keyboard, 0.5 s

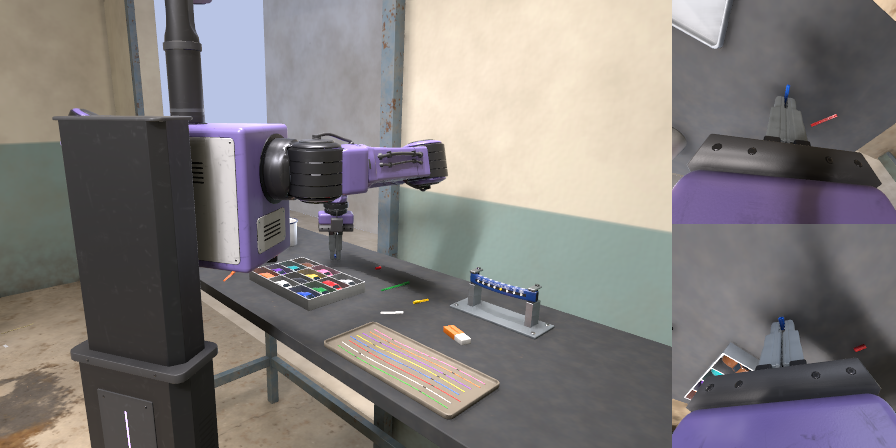R -3 408 1289, -2 100 1, 100 2 8, 6. L -440 390 1484, 3 100 -1, -84 3 54, 3. Base. Camera 434, 0 24 97, 100 0 0

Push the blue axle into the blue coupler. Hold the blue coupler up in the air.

R> a15 r28 s1 i2 e8 j10 x6 L> d52 r65 s15 k6 l8 x3
